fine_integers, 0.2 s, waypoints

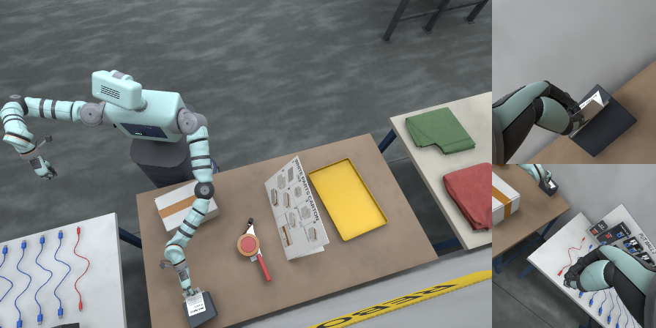R 380 -301 392, -17 -6 -98, 91 37 -18, 0, tips 13 37 104, 18 46 105, 4 42 105. L 752 312 103, 42 28 -87, -72 -48 -50, 0, tips 14 -35 102, 18 -45 103, 3 -48 104. Base. Camera 755 587 1480, -42 -7 -90, -13 99 -2
37969,-30090,39173,-16999,-25095,2213,0,1282,3746,10449,1780,4568,10534,358,4176,10506,75250,31183,10264,-23463,12511,-3358,0,1369,-3536,10179,1763,-4456,10350,337,-4829,10393,0,0,0

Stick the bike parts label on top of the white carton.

37936,-30116,39178,-17010,-25060,2202,0,1293,4151,10347,1803,4330,10406,371,3992,10420,73696,30173,16319,-23467,12517,-3343,0,1356,-4238,9901,1673,-3824,10130,335,-4481,10281,-12,-7,4
